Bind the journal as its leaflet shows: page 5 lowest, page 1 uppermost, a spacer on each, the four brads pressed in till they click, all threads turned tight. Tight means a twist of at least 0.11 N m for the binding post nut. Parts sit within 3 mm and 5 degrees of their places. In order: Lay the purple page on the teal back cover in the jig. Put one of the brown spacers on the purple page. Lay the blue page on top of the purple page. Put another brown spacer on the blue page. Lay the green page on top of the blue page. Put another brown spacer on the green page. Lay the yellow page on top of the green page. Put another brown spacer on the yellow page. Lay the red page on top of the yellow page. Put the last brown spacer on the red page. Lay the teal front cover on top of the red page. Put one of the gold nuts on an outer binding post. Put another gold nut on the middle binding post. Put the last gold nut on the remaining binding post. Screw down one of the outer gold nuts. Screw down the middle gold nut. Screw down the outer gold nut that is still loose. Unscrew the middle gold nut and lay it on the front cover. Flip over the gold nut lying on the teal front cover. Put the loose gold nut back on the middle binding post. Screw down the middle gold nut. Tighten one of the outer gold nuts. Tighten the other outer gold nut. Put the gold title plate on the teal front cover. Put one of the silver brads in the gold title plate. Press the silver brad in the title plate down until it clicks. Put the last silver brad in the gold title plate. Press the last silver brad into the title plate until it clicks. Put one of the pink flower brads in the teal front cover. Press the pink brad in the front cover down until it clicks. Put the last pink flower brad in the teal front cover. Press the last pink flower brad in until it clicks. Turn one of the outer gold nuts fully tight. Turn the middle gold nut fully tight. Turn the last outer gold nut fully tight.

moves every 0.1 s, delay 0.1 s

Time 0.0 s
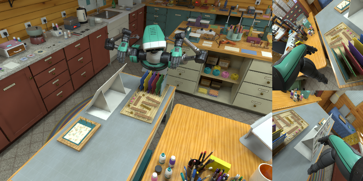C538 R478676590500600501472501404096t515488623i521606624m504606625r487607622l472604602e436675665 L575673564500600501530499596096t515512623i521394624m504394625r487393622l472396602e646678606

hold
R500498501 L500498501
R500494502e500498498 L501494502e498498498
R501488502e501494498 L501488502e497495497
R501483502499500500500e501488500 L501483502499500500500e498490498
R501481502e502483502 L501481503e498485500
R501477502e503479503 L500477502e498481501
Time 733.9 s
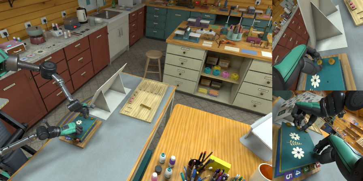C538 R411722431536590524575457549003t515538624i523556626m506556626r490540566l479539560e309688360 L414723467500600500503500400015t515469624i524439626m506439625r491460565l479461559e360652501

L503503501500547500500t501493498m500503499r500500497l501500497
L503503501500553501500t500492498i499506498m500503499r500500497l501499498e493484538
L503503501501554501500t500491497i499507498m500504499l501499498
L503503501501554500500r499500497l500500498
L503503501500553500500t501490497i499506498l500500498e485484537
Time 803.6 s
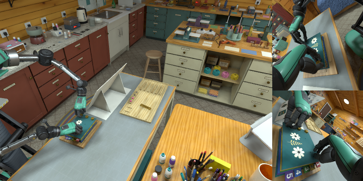C538 R410722432536590524575456549002t515539624i523556626m506556626r490540566l479539560e309687360 L403724471500600499509501600008t522464624i524443625m506439625r490457556l478458551e344646535

L506505502501461500500i500499501
L505504502500456499500t499502500i500498500m500499500
L505504503499461499500t499502500i500496500m500498500
Rt499485503 L505504502499465499500t499504500i500494500m500496500r500500501
Rt499485502 L504504502499467500500t496507500i500491500m500494500r500501502l500501504
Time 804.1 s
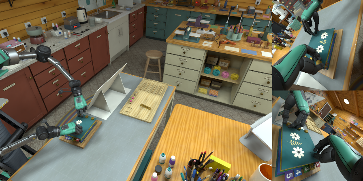C538 R410722432536590524575456549002t515539624i523556626m506556626r490540566l479539560e309687360 L403724470500600501456499590014t522467624i524441625m506437625r490457556l478458551e338642543

L503504501499466500500t494508500i499490500m500496500r500502506l500501503e490506506
L503504501499465500500t494507500i499492500m500499500r500501504l501503504e489517503
L504503502500463499500t495505500i499495501l501502503e488525500
L505503503500456499500t498500500i500501500r500502503l501501503e493528494
L504503502500450499500t500496500i501501500m500502500r500501505l500500504
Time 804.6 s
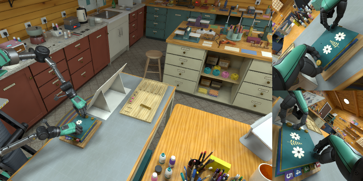C538 R410722432536590524575457549002t515539624i523556626m506556626r490540566l479539560e309688360 L403724470500600500414500551031t514476624i523429625m507433625r490459561l479461556e333646545

L504504502500462499500t501495500i501504500m500505500
L503504501500480500500t501495500
Lt501500500i500503500m500505500
L502505501500501500500i499504500m500505500
Rt499486503 L502505501501515500500m500505500
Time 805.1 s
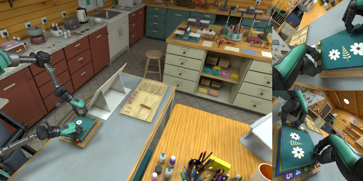C538 R411722432536590524575457549003t515538624i523556626m506556626r490540566l479539560e309688360 L404724471500600499400500504025t513475625i524433625m506438625r490460566l479461560e333654541

L501505501501529501500i500504500m500505500
L501506501501538502500i500505500m500505500
Rt499487503 L500506501501540502500i500505500m500499500
L499507501501539502500i500505500m500498500
L499507501501538502500i500506500e509486499
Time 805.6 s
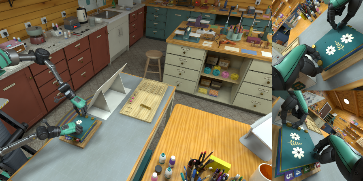C538 R411722432536590524575457549003t515538624i523556626m506556626r490540566l479539560e309688360 L404724471501600500412501547020t515475624i524437626m506443626r490460566l479461560e332649545

L500508502501537502500i500505500
L501508503501536502500t500496499i500501499m500503499
Rt499487503 L499509503500537502500t501487497i499505497m499506497r500500498l500499498
L499509502501539502500t502480494i499509496m499510495r500500497l501500497
L499508502501541502500t502480493i498512496m499510495r500500497l501499497
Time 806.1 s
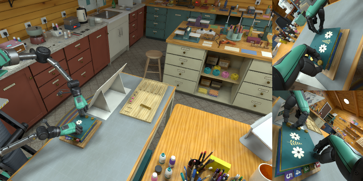C538 R411722432536590524575457549003t515539624i523556626m506556626r490540566l479539560e309688360 L404724470501600500456501590015t515471624i523440625m506443625r490460566l478461560e336646543

L498508502501541502500t501481494m500509496r500500497l501499497
L498508502500532502500t499481494i498511497r500500497
L498508502t498481494m500507497r500500497l500500498
L498508502501506501500t497481494r500500497l500500498
hold
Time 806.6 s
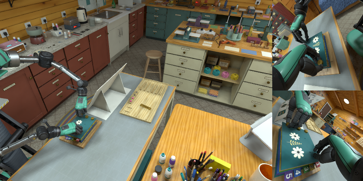C538 R411722431536590524575457549003t516539624i523556626m506556626r490540566l479539560e309688360 L405724470501600499508501600012t518470624i523440625m506446624r490460561l479460555e343650535

Lr500499497l500499498
Lt498486496i499508498m500505498r500499499l500500499
L498507503501499501500t499496499i500502499m500501499r500500501l500500501
L499506503501494501500t500501500i500499500m500499500
L500505503501479501500t500501500i500498500m500498500
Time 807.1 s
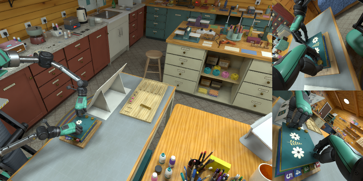C538 R411722432536590524575457549002t515539624i523556626m506556626r490540566l479539560e309688360 L404724470501600499509501600012t518470624i523440625m505445624r490459558l478460553e343650535

L501505503501464501500t500502500i500497501m500499500e484487521
Rt498486503 L501505503500458500500t501502500m500499500e483484522
L502505503499459499500t500504500i500493500m500495499r500500501l500501501
L503505502499462499500t499503500i500492500m501491499r500500503l501501503
Rt499486502 L503504502499463500500t498501500i500491500m501491499r500500504l501501504e488500509
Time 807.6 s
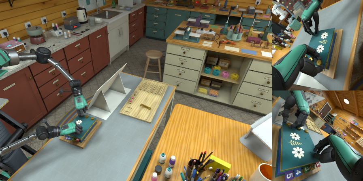C538 R410722432536590524575457549002t515539624i523556626m506556626r490540566l479539560e309688360 L403724471500600501456500590020t518473624i523439625m505439625r491460560l478460554e336646543

Rt499486502 L503504501499465500500t498497500i501499501m501501500r499500505l500500504e488510505
Rt499486502 L504504501500474499500t498495501m501503501l500500503e491512502
L504506502500486499500
L504506502500495500500t500495500i500504500m500504500r500500501
L503507502500500501500t500493499i500505500m500505500
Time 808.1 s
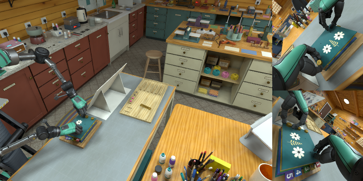C538 R410722432536590524575457549002t515539624i523556626m506556626r490540566l479539560e309688360 L403724470501600500420501560023t515473625i524435625m507436625r490460565l479461560e332648545

L503507502501509501500t500492499i500505500m500505500
L503507501501519501500i500505500m500499500
L503508502500525500500i499500500m500499500
Rt499485503 L502508502500526500500t499494498i499503499m500504499
L502508503500525500500t500485495i499506497m499508497r500500498l500500498
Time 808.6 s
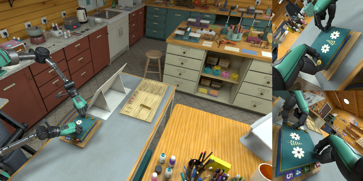C538 R410722432536590524575457549002t515539624i523556626m506556626r490540566l479539560e309688360 L403724470500600500433500574016t517470625i524440626m507438625r490460566l479461560e333647545

L503508502500526501500t500478492i498512496m499512495r500500497l501500497
L503508502500526501500t499477491r500500497
L502508501500526501500t497478492r500500497l501499497
L501508502500526501500r500500497
L501508502501527501500t495478492l500500498
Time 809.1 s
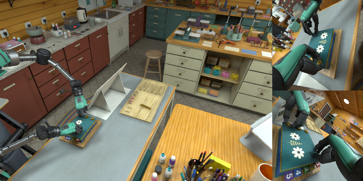C538 R410722432536590524575457549003t515538624i523556626m506556626r490540566l479539560e309688360 L404724470501600500465500594012t520467624i523440625m506442625r490460563l479461557e336649541

L501508501501527501500t494478492i498511496r500499497l500500498
L500508501501525501500
L500508501501516501500t492478492r500499497l500499498
hold
hold
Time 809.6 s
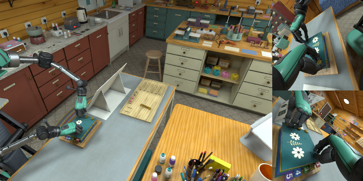C538 R411722432536590524575457549003t515538624i523556626m506556626r490540566l479539560e309688360 L404724470501600499508501600011t521467624i523440625m505442624r490459558l479460553e342652535

Rt499486503 L501508502500502501500t491478491i499511496m501508496r500499499l500499498
L501508502500501501500t494486495i499507498m500505498l500499499
L501506502501499501500t499497499i500502499m500502499r500500501l500500501
L501505501501493500500t500501500i499499500m499500500r500501501l500501501
L502505502500477500500t501502500i500498500m500499500
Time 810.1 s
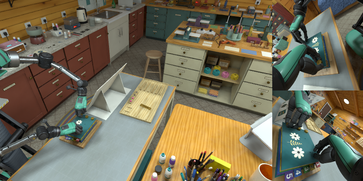C538 R410722432536590524575457549003t515539624i523556626m506556626r490540566l479539560e309688360 L404724471501600500508500600012t520468624i523440625m505441625r490458557l478459552e342652535

Rt499486502 L502505502500463500500t501502500i499497500m500498500e483487522
L503505502500457500500t501502500i500497500m500498500
L503505502500458499500t500505500i500494501m500494500r500500502l501500502
L503504502499461499500t497505500i500493501m501493500
L502504501499463499500t496505500i500492501m501495500r500499504l501502503e487503508
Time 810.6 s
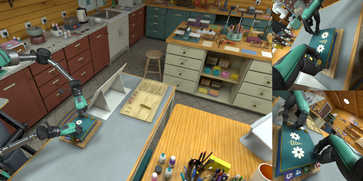C538 R410722432536590524575457549003t515538624i523556626m506556626r490540566l479539560e309688360 L404724471500600501454499589019t519471624i523437625m505437625r490459558l478460553e335647543

L503504501499466499500t496496500i500497501m501504500r500501507l500501506e487512504
L504505501499477499500i501497501m501504500l500501505e491512501
L504506502499488500500t499494500m500504500
Rt499487503 Lt500494500m500504500
L503507501501501500500m500504500
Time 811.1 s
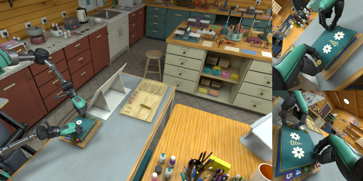C538 R410722432536590524575457549003t515538624i523556626m506556626r490540566l479539560e309687360 L403724471500600499420501560023t515473625i524433625m506437625r490460566l478461559e330650545

L503507501501511500500t500493499m500502500
L503508502501520501500t500492499m500499500
L503508502500525501500t500491499
L503508502500526501500
L502508502500526501500t499493498i500503499m500503499
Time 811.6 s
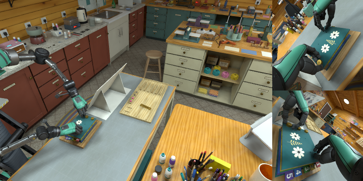C538 R410722432536590524575457549002t515539624i523556626m506556626r490540566l479539560e309687360 L403724470500600501434500575019t517469625i524432626m506438625r490460566l478461560e332649544

L503508502500526500500t499486495i499508498m500508497r500500498l501499498
L503508501499526500500t499479491i498511497m499511495r500500497
L502508500499526501500t498479492i499509498m499512495l501500497
L502508500500526501500r500500497l500500498
Rt500487504 L502507500500526501500t495481492r500500497l500500498
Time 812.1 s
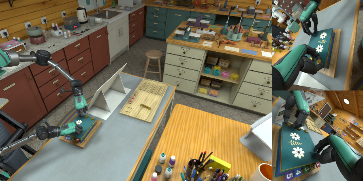C538 R410722432536590524575457549003t515538624i523556626m506556626r490540566l479539560e309688360 L403724471500600500471500596011t520465624i523438624m505439625r490460564l479460557e336651541

L501507500500526501500r500500497l500500498
Rt500487503 L501507500500524501500t492481492r500500497l501499498
L501507500500515501500
Lt490481493r500499497l500499498
hold
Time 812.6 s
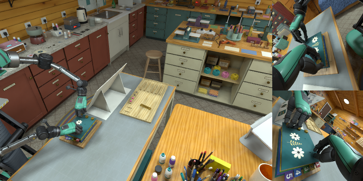C538 R410722432536590524575457549002t515539625i523556626m506556626r490540566l479539560e309687360 L404724471501600499509501600010t523464623i523439624m505440625r491460560l479460554e341654535

hold
R502497499 L501507500501499500500t493484494i499504498m501509496l500500499
R502483500 L501506500501498500500t495493498i500502500m501504499
R502472500t499489501 L501506500500498501500t500501500i500499500m499500500l500500501
R502469501t500504499 L501505500i500499500m500499500r500500501l500500501
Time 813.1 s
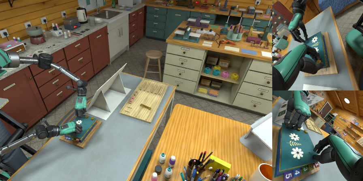C538 R410721431536591523576458550009t515532626i523556626m506556626r490540566l479539560e309687359 L404724471501600500508500600010t523464623i523439624m505440625r491459557l479459552e340654535

R502480500t500510498 L501500501t500501500i500498500m500498500
Rt500510498 L502492501t500502500i500497500m500497500
R502501501 L502479501t500503500i500496500m500496500
L502471500t496508500i500495501m501494500r500500502l501501502
L502478501t494507500i500497501m501495500l500501504
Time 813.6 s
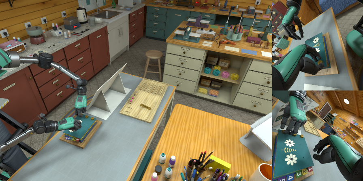C538 R411710431536591523576458550005t515537625i523556626m506556626r490540566l479539560e310686358 L404720471500600500507500600017t523467624i524436624m505436625r491459558l478459553e340652536

L501492501500500500500t494505501i500498501r499499504l500500503
Lt496502500m501499500r499500504l500500503
hold
Lt498500500r500500502
Lr500500502l500500501
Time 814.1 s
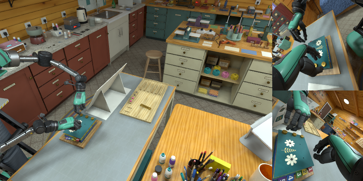C538 R410710431536591523576458550004t515537624i523556626m506556626r490540566l479539560e310686358 L403714471500600500507500600028t516474624i524432625m506431625r490459563l478460558e340650538

Lr500500502
Ll500501501
L501502501
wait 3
L502482501e500489505
L502463501e500482508
L503450501
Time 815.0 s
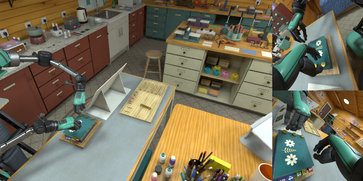C538 R410710431536591523576458550004t515537624i523556626m506556626r490540566l479539560e310686358 L403712471500600500507500600028t515475624i524432625m506431625r490460566l478461559e340649538

L501452501
L502451501
L502452501
L502452501
L502455501
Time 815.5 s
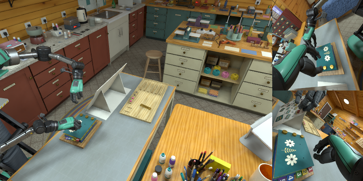C538 R410710431536591523576458550004t515537624i523556626m506556626r490540566l479539560e310686358 L403687471501600500507500600028t515475624i524432625m506431625r490460566l478461559e340641541

L502471501
hold
L502501501
hold
hold
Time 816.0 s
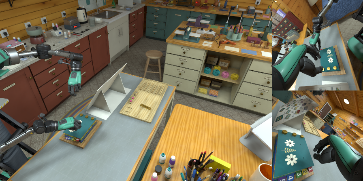C538 R410710431536591523576458550004t515537624i523556626m506556626r490540566l479539560e310686358 L403674471500600500507500600028t515475624i524432625m506431625r490460566l478461559e341638541

B500501498
B499504493
B497509485
B496514477
B494518468
B493523461
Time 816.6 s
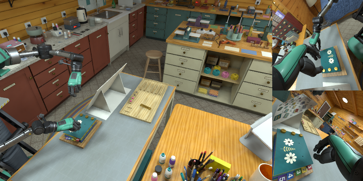C538 R410710429536590522577457547004t515537624i523556626m506556626r490540566l479539560e307686361 L404674469500600501511499599028t515475624i524432625m506431625r490460566l478461559e344638542

B492527453
B492531446
B491534438
B491538432
B490541427
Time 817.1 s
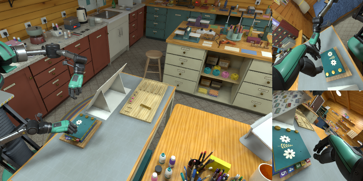C538 R406710423539591516584458533004t515537624i523556626m506556626r490540566l479539560e295686373 L407674463500600500527500596028t515475624i524432625m506431625r490460566l478461559e361638544

B489544422
B488546418
B488549415
B488551413
B488552411
